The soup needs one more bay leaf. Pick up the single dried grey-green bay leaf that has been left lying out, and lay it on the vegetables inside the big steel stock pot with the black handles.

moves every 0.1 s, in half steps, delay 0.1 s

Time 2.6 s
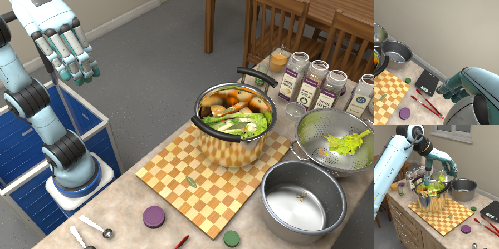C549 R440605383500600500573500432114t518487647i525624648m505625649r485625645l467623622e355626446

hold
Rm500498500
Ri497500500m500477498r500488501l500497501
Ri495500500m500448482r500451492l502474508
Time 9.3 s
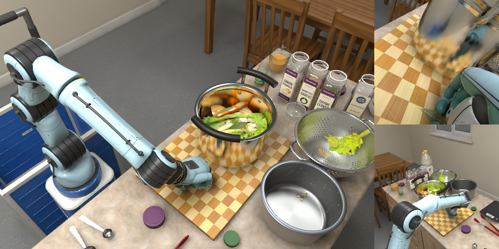C549 R503723374500600500578500562005t521538628i522571629m508552588r488548579l475546571e399630413

Rt500503500i500496501
Rt500503500i500496501
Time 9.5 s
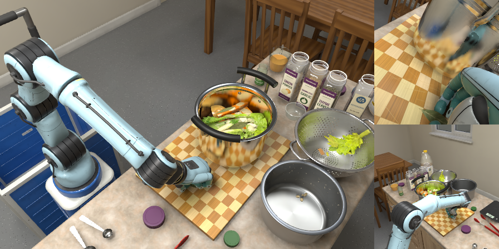C549 R503723374500600500578500562002t521540628i522568629m508552588r488548579l475546571e399630413

Rt500504500i500496501
Rt500504500i501496500
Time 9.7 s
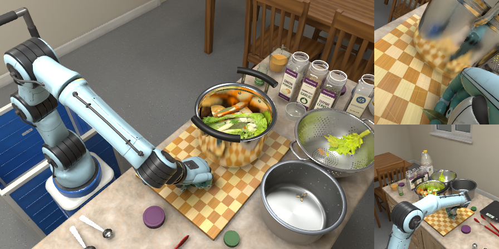C549 R503723374500600500578500562000t521543628i522566629m508552588r488548579l475546571e399630413

Rt500504500i501496500
Rt500499500i500500501
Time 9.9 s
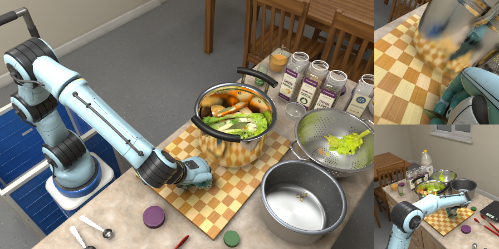C549 R503723374500600500578500562000t521544628i523564629m508552588r488548579l475546571e399630413

Rt500502498i500499499m500500499r500500498l500500499
Rt500503498i500498499m500500496r500500496l500500497
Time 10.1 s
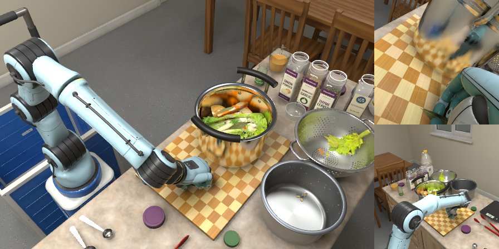C549 R503723374500600500578500562000t521544628i523564629m508552588r488548578l475546570e399630413

Ri500498499
R500498500i500497499m500500496r500500496l501501497
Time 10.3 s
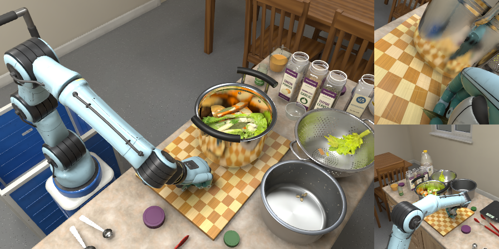C549 R503723374500600500578500562000t521545627i523563629m508552585r488548576l475547568e399630413

R500492500m500500496r500500497l501501497
R500484500m500500496r500500497
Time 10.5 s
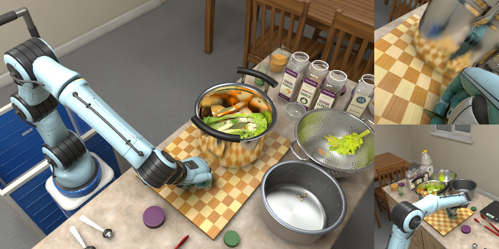C549 R503723374500600500578500562000t521545627i523563629m508552583r488548574l475547566e399630413

R500476500t501504499m500500496r500500497l500500497
R500466500m500500496r500501497
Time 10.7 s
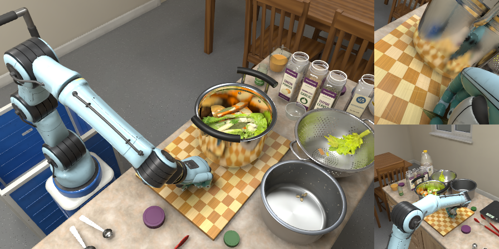C549 R503721374500600500579500562000t521545628i523563629m508552581r489548572l475548565e399630413

R500456500
R500448500m500501498r499501498l500501498
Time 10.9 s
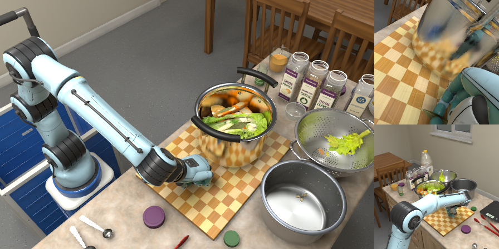C549 R503718374500600500578500562000t521545628i522563629m508552578r489548570l475547564e398630414

R500444500
R500456500m500501499r499501498
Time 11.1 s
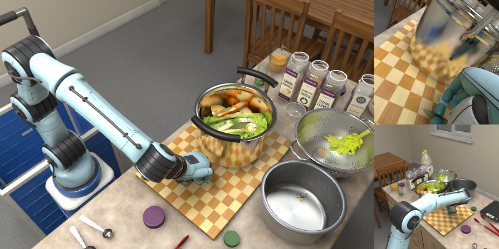C549 R503714374500600500578500562000t521545628i522563629m508553577r488549569l474548563e397629414

R500474500
hold
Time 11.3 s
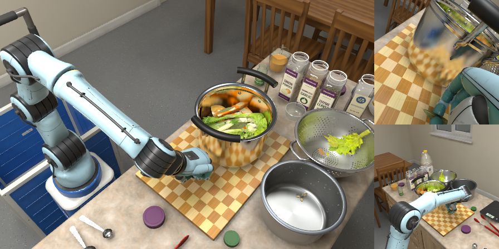C549 R503710374500600500579500562000t521545628i522563629m508553577r488549568l474548562e397629415

hold
hold
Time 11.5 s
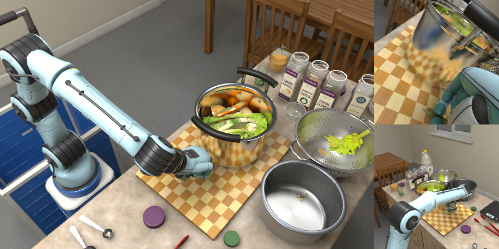C549 R503709374500600500578500562000t521545628i522563629m508553577r488550568l474548562e397629415

hold
hold
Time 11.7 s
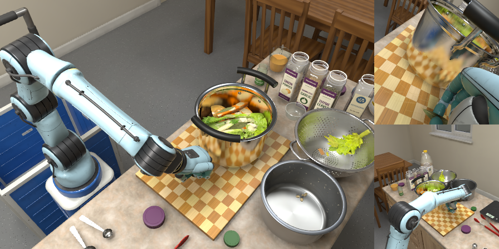C549 R503709374500600500578500562000t521545628i522563629m508553577r488550568l474548562e397629415

hold
hold
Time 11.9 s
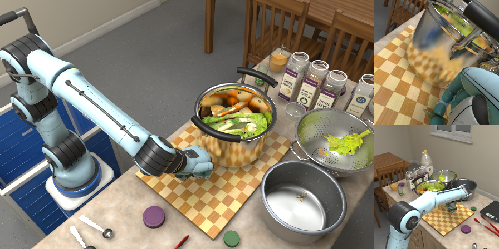C549 R503709374500600500578500562000t521545628i522563629m508553577r488550568l474548562e397629415

hold
hold
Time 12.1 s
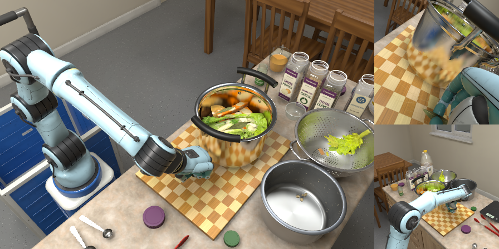C549 R503709374500600500578500562000t521545628i522563629m508553577r488550568l474548562e397629415

hold
hold
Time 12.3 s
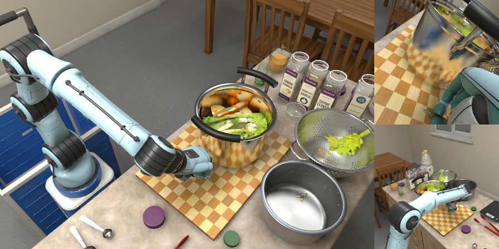C549 R503709374500600500578500562000t521545628i522563629m508553577r488550568l474548562e397629415

hold
hold
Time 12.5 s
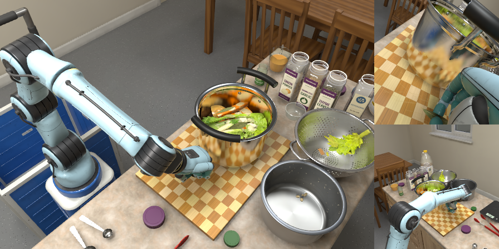C549 R503709374500600500578500562000t521545628i522563629m508553577r488550568l474548562e397629415

hold
hold
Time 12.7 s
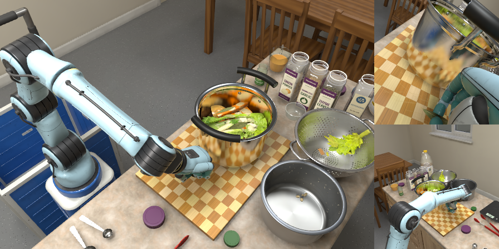C549 R503709374500600500578500562000t521545628i522563629m508553577r488550568l474548562e397629415

hold
hold
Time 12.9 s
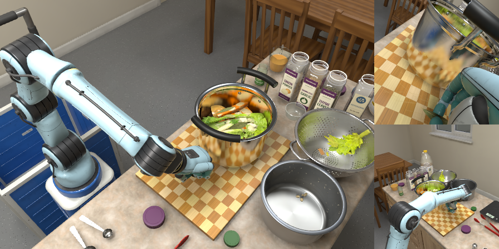C549 R503709374500600500578500562000t521545628i522563629m508553577r488550568l474548562e397629415

hold
hold
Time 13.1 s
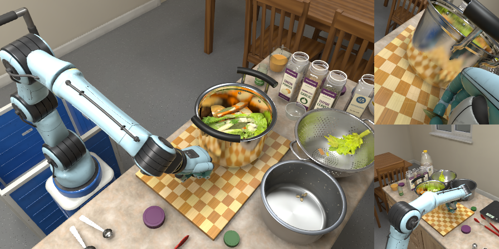C549 R503709374500600500578500562000t521545628i522563629m508553577r488550568l474548562e397629415

hold
hold
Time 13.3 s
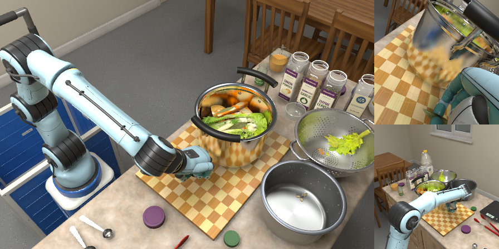C549 R503709374500600500578500562000t521545628i522563629m508553577r488550568l474548562e397629415

hold
hold
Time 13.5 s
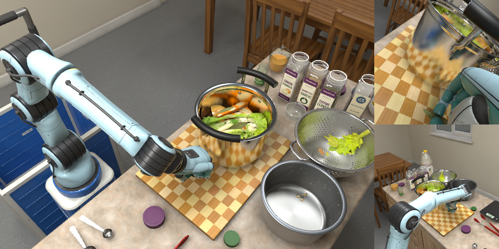C549 R503709374500600500578500562000t521545628i522563629m508553577r488550568l474548562e397629415

hold
hold
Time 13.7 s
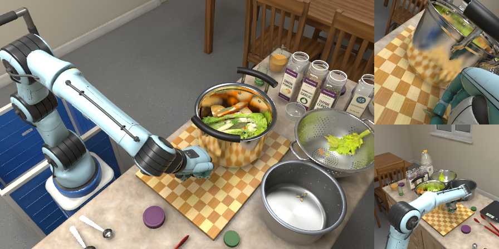C549 R503709374500600500578500562000t521545628i522563629m508553577r488550568l474548562e397629415

hold
hold
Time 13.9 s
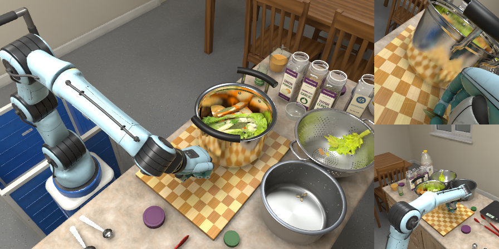C549 R503709374500600500578500562000t521545628i522563629m508553577r488550568l474548562e397629415

hold
hold
